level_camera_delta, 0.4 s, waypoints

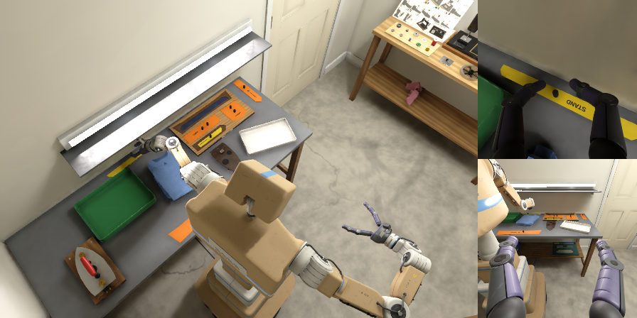R 484 1352 534, -68 17 71, 73 4 68, 126, tips 0 -74 146, 0 74 147. L -591 1609 1031, -78 59 23, 28 0 96, 38, tips 0 28 145, 0 -27 146. Base. Camera 1684, 0 86 52, 100 0 0

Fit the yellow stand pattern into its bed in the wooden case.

R500500500 L496502497500497501499t500500500i500500500 B500500500
